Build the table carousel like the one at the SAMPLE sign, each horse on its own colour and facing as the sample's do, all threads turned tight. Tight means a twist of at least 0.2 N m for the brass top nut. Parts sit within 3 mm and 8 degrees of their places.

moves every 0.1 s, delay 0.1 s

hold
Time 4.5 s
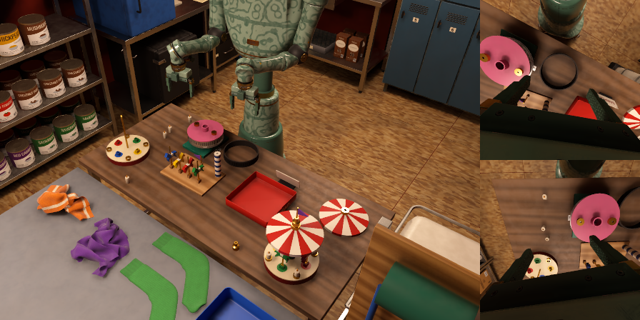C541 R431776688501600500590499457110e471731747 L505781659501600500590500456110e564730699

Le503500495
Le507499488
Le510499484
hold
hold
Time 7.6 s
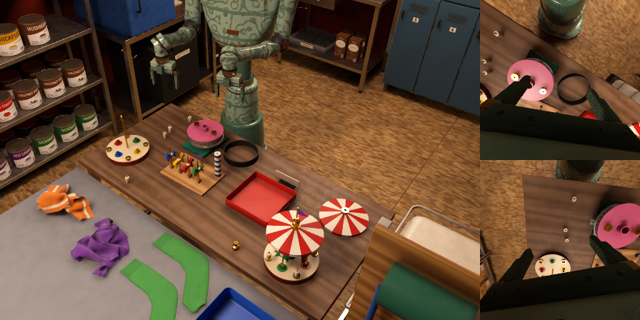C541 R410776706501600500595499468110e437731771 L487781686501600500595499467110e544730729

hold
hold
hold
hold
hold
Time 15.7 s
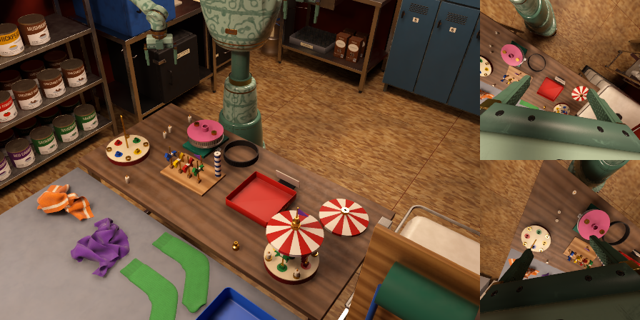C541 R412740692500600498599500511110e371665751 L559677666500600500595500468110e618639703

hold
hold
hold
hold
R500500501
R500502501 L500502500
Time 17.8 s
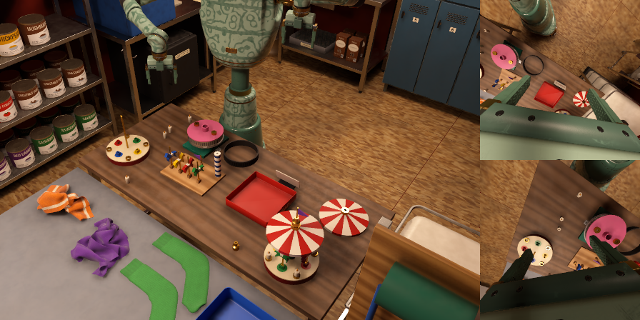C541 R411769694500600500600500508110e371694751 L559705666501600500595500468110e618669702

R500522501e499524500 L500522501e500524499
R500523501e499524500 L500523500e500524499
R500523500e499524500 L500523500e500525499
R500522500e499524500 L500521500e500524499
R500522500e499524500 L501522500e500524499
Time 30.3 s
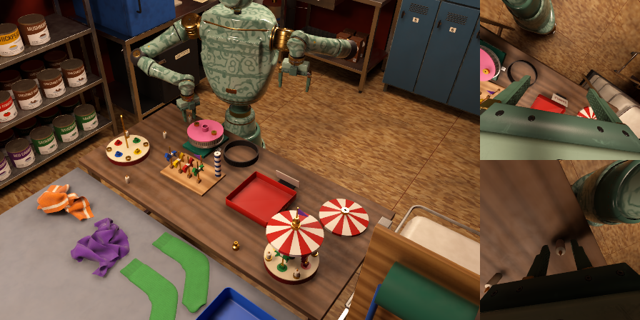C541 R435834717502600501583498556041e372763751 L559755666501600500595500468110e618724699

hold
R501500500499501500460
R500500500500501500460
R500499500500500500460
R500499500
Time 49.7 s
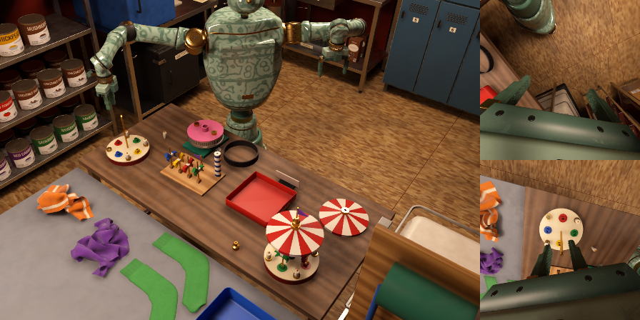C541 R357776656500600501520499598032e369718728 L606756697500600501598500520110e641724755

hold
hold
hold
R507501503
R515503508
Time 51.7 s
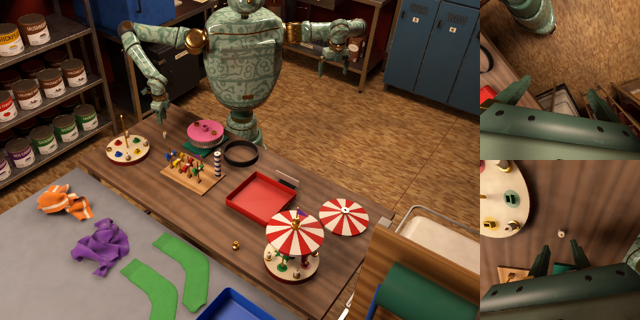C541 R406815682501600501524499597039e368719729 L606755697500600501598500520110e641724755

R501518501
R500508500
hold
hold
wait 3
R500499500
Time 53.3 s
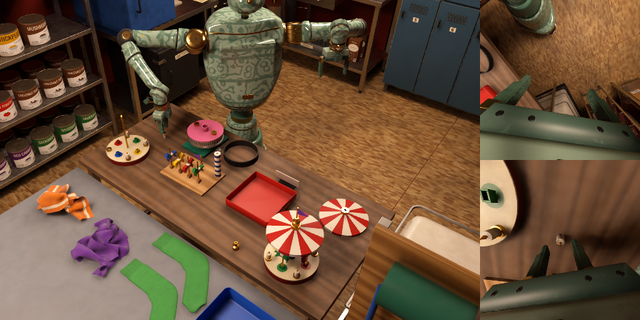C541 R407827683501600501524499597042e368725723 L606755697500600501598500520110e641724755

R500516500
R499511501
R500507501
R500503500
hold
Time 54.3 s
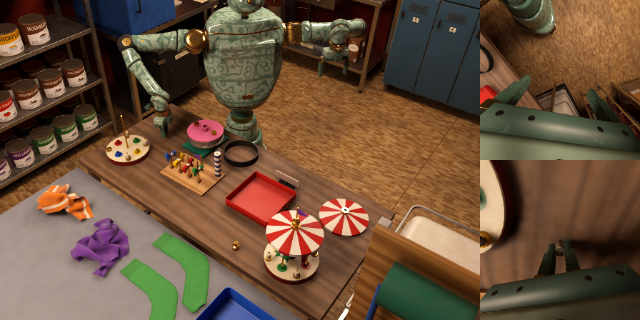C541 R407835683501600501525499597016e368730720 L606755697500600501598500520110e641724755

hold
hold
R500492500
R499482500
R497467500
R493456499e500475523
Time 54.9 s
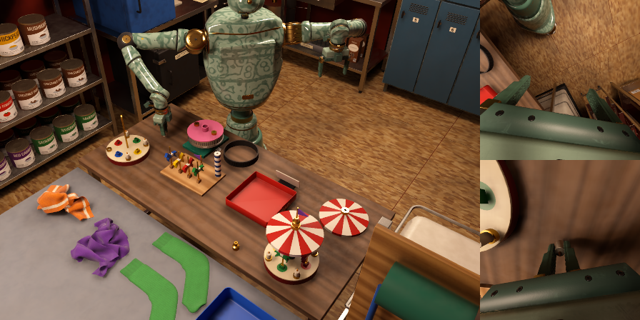C541 R406827683501600501524499597016e368725723 L606755697500600501598500520110e641724755

R484451498e501473531
R475452497e504472531
R464459495e505474529
R456466492
R450474490
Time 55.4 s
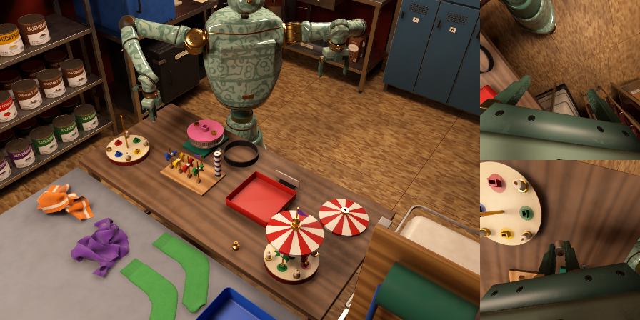C541 R394807681500600501524499597016e369714736 L606755697500600501598500520110e641724755

R448479487
R449482482
R450481477500499501500e497509492
R454482472
R457483467
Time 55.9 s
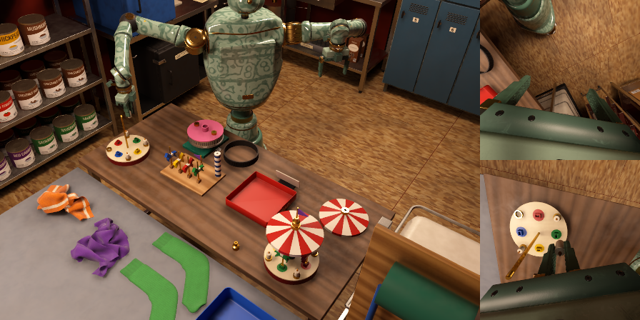C541 R365795669501600501523498597016e369713736 L606755697500600501598500520110e641724755

R461488464
R465496463
R471514467
R477531473
R483545481
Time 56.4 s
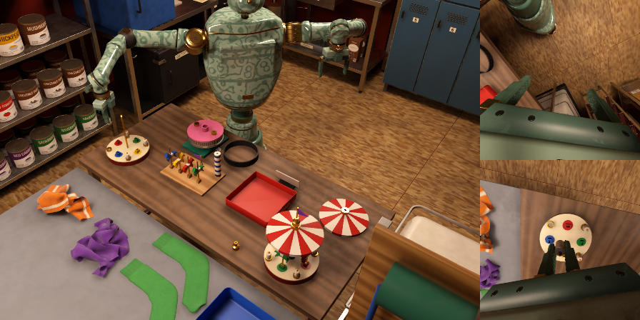C541 R349798652501600502523498597016e369727719 L606755697500600501598500520110e641724755

R489553488
R494551494
R497544497
R499532499
R500520500
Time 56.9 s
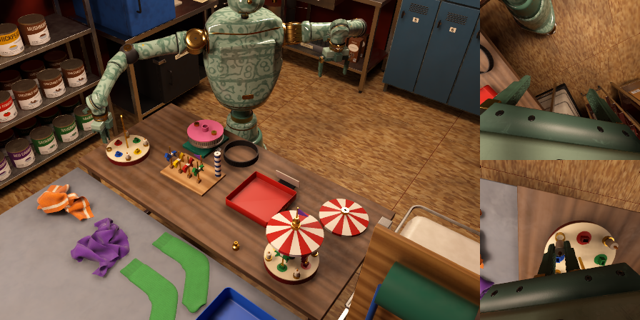C541 R345820648500600502523498597016e371737711 L606755697500600501598500520110e641724755

R500509500
hold
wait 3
R501501501
R502503501
R502505501
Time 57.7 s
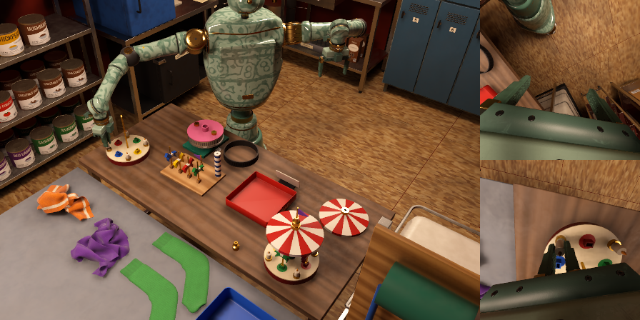C541 R345824648500600501523499597016e371740709 L606755697500600501598500520110e641724755

R501506501
R500506500
R500505500
R500505500
R500505501
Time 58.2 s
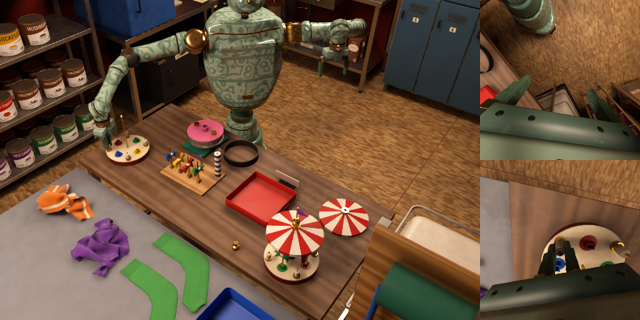C541 R346827648500600501523499597016e372741709 L606755697500600501598500520110e641724755

R500505501
R500505500
hold
hold
hold
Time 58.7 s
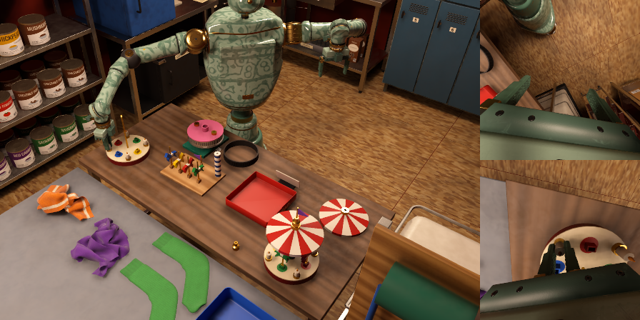C541 R346829649500600501523499597016e372742708 L606755697500600501598500520110e641724755

R499500500
hold
hold
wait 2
R500500500500500500516
hold
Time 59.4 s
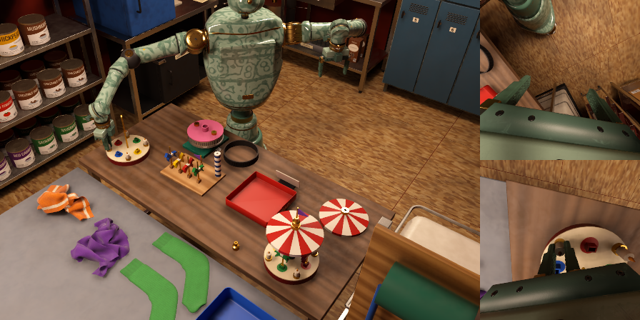C541 R346829649500600501523499597016e372742708 L606755697500600501598500520110e641724755

hold
hold
R501496500
R501490500
R500477500
R500462500
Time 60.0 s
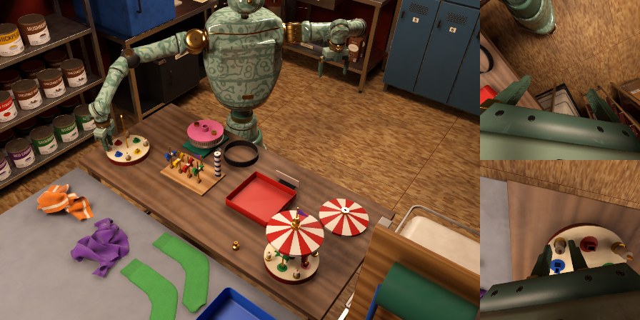C541 R346826649500600501523499597032e371740709 L606755697500600501598500520110e641724755

R502451499500501500500
R504446498500503500500
R508446495500505500497
R513446490500506499500
R521453485500506499500
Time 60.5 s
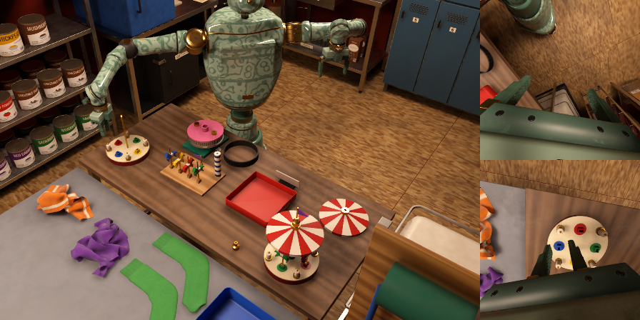C541 R348800646499600501528499596029e369731714 L606755697500600501598500520110e641724755

R530464479501506500500
R538480474501506500500
R544494470500507499500
R548504470500507499497
R550508473500507500500
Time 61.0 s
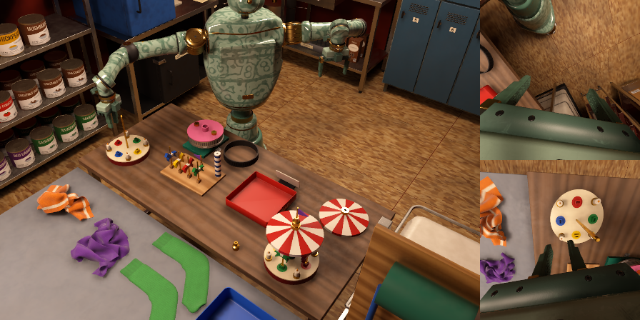C541 R366787634500600501539499592029e373738704 L606755697500600501598500520110e641724755

R551509478500506500500
R553510483500506500500
R555510487500506499497
R555509492500507499500e510507485
R555509496500507499500e510505485
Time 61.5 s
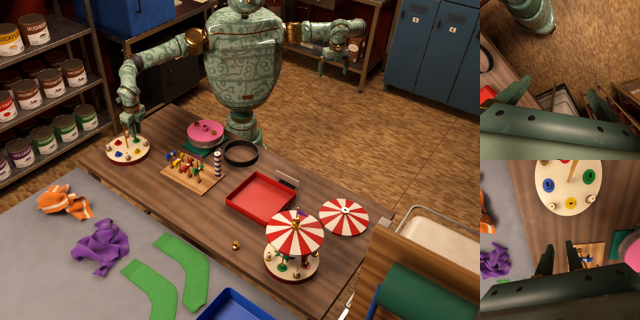C541 R394792625500600501549499587023e379744694 L606755697500600501598500520110e641724755

R555510498500506500500
R550513500500505500500
R544515500
R532515500500502499500
R519513500
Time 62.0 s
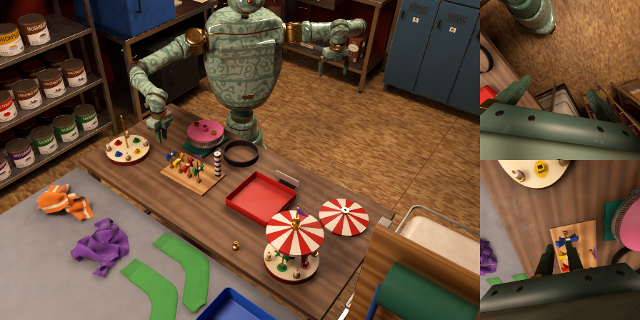C541 R420799624500600501557499582023e385749687 L606755697500600501598500520110e641724755

R508509501
hold
hold
hold
R500504497500501500500
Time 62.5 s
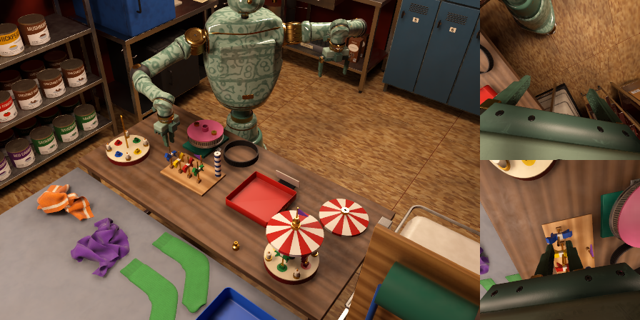C541 R423802624500600501558499582023e386750686 L606755697500600501598500520110e641724755

R500509495
R500514496
R500516499
R500514500
R500509500
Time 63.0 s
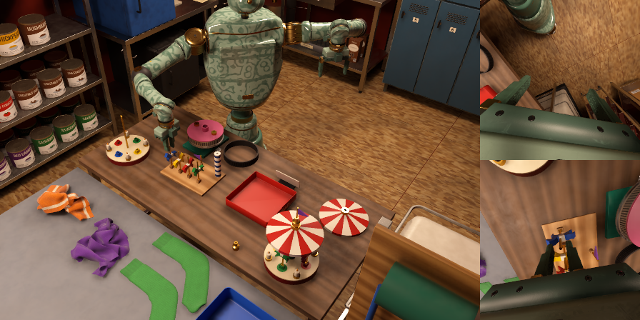C541 R423809623500600501558499581023e387753686 L606755697500600501598500520110e641724755

hold
R500501501
hold
R500499501499500500476
R500499500
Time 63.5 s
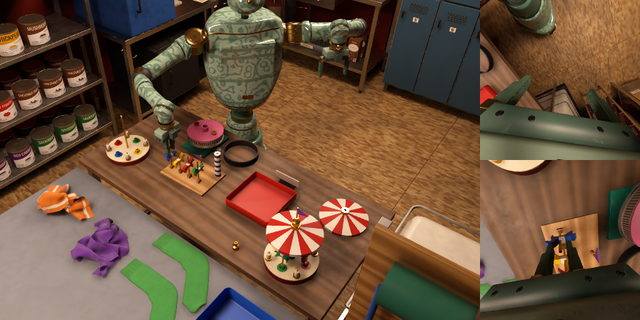C541 R423810623500600501558499581019e387753686 L606755697500600501598500520110e641724755

hold
hold
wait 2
R500492500
R500484500
R497476501
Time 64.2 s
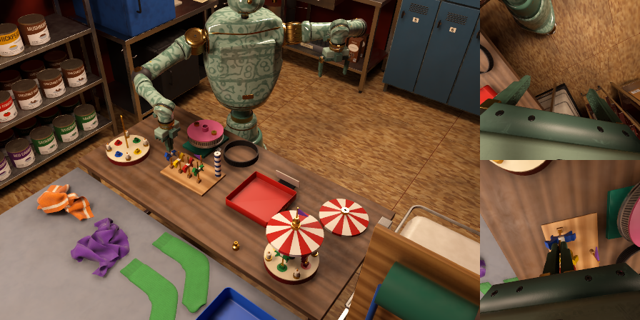C541 R423807623501600501558499581004e387752686 L606755697500600501598500520110e641724755

R492473502500498500500
R478474506500490500500
R464477510500479500500
R451481514501467500500
R444483516501459500500
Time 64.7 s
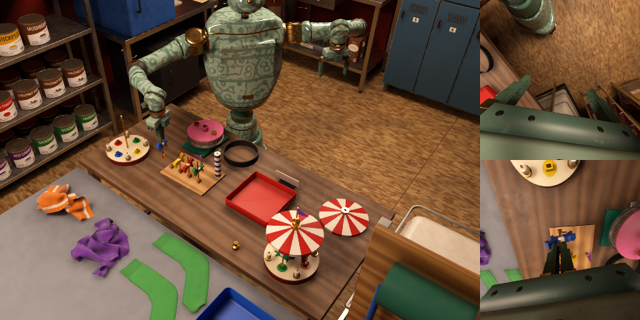C541 R412795625501600500540499592004e382747690 L606755697500600501598500520110e641724755

R442485517500455500500
R441486517500453500500
R441489517500454500500
R441493516500454500500
R441500516500454500500
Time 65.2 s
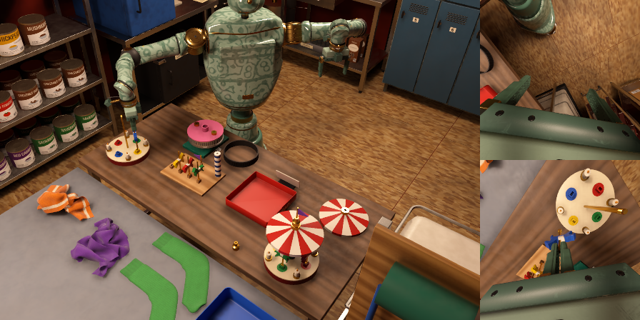C541 R381789634501600502460499592004e373739704 L606755697500600501598500520110e641724755

R446507515500457501500
R458517512500466501500
R471524508500477501500
R486523504500488500500
R495516502500494500500
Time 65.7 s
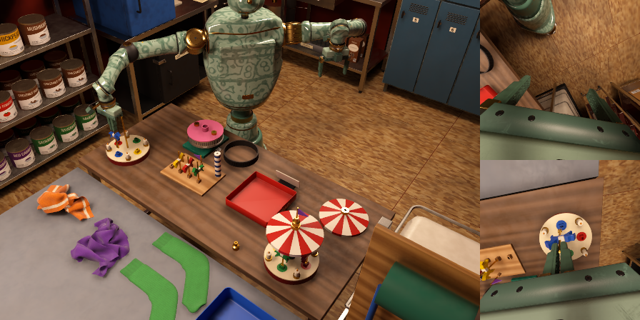C541 R359797640501600502415500553004e371735710 L606755697500600501598500520110e641724755

R499508501
hold
hold
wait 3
R501500500
hold
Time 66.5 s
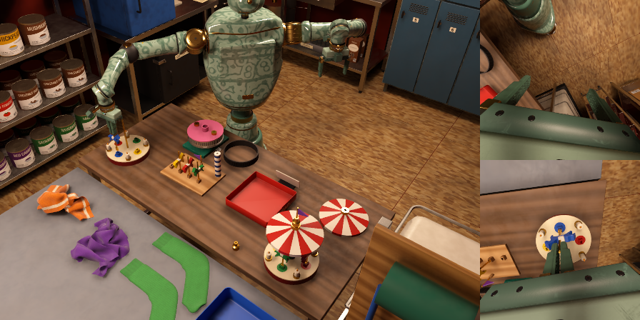C541 R358799640501600502414499551004e371736710 L606755697500600501598500520110e641724755

hold
hold
R500501501
R500503501
R500504502
R500505502
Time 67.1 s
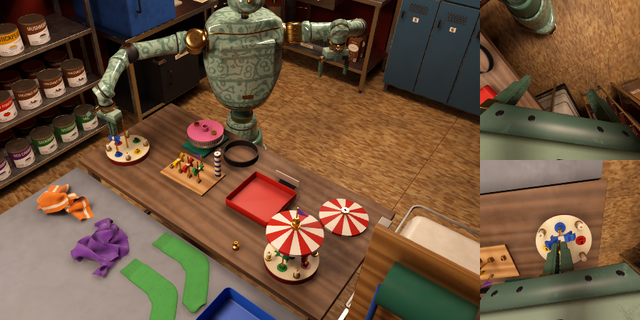C541 R359801640501600502414499551004e371736710 L606755697500600501598500520110e641724755

R500505501
R500506500
R500506500
R500506501
R500505501
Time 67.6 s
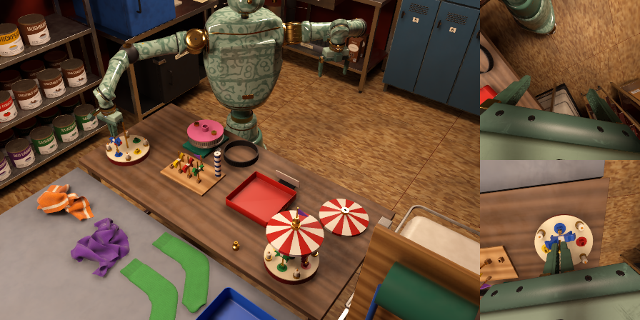C541 R359804640501600502414500551004e371736710 L606755697500600501598500520110e641724755

R500505501
R500505500
R500505500
R500504500
R500503501
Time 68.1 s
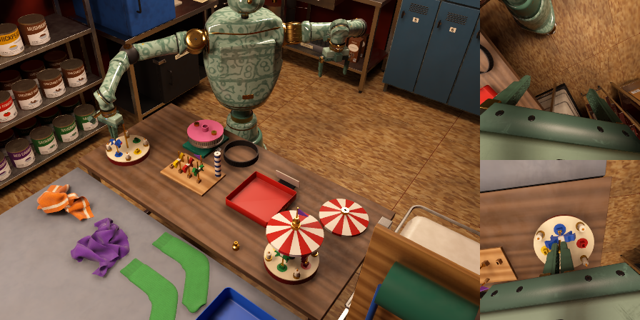C541 R359806640501600502414500551004e371737709 L606755697500600501598500520110e641724755

hold
hold
R499500500500500500500
hold
hold
R500500500
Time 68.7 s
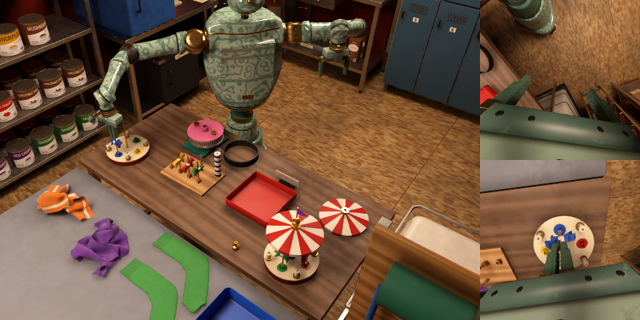C541 R358806640501600502414500551004e371737710 L606755697500600501598500520110e641724755

hold
R500500500500500500516
hold
hold
hold
R500497500
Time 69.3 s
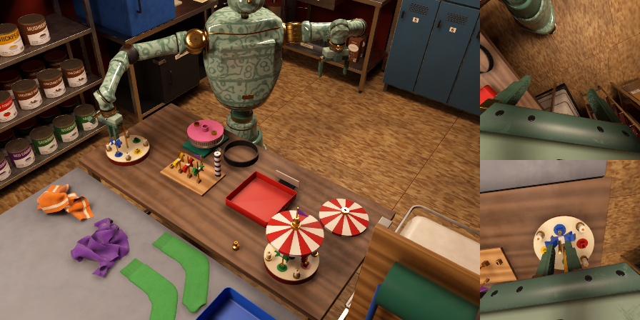C541 R358806640501600502414500551020e371737710 L606755697500600501598500520110e641724755

R500491500
R504485499500501500500
R509481498
R521482493500507500500
R537486487500518500500
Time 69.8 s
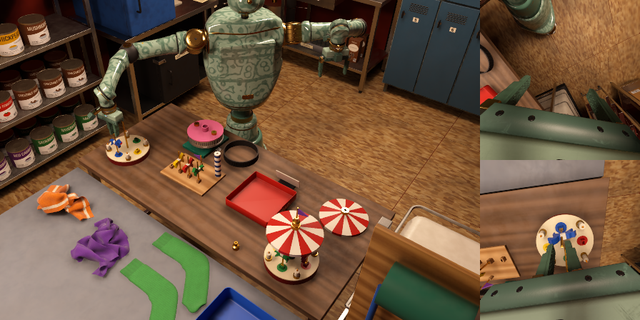C541 R360801640501600502414500552020e371736710 L606755697500600501598500520110e641724755

R551492482500530500500
R558496479500539501500
R562498478500544501500
R562500478500545500500
R562501478500546500500
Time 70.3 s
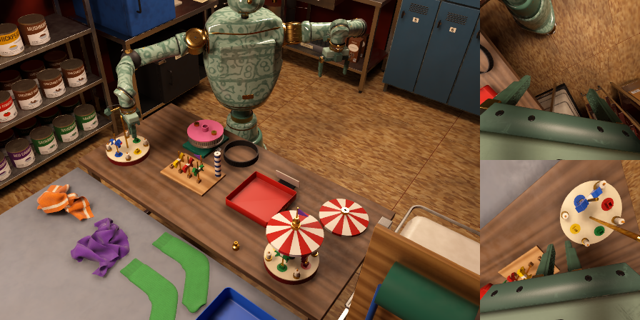C541 R386796631500600501454499589020e375742702 L606755697500600501598500520110e641724755

R562502478500546500500
R562503479500546500500
R561504479500545500500
R554505481500538500500
R545507485499527500500
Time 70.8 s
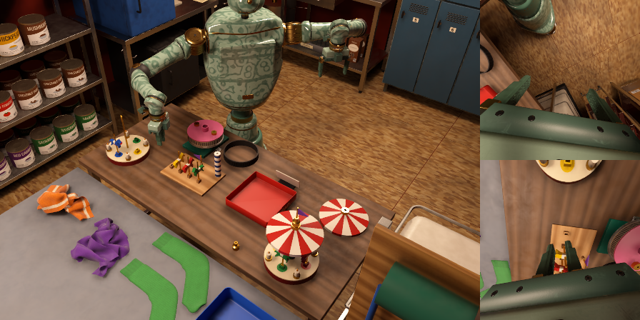C541 R422798618500600502540499592020e391750681 L606755697500600501598500520110e641724755

R533509490499516500500
R520509494500508499500
R509507497
hold
hold
